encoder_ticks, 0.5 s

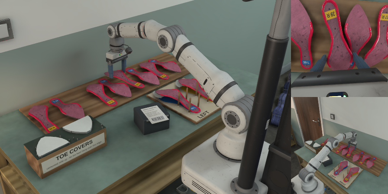R joints 1 58 47 2 76 -10, 782 -6 70, -2 3 -100, -15 99 3, 83. Torso joints 429. Base. Camera -419 921 833, 63 -59 -51, -68 -73 1
2060,2712,2586,2069,2910,1935,83,429,0,0,2048

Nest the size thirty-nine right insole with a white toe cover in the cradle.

2016,2586,2657,2071,2949,1987,82,429,0,0,2048
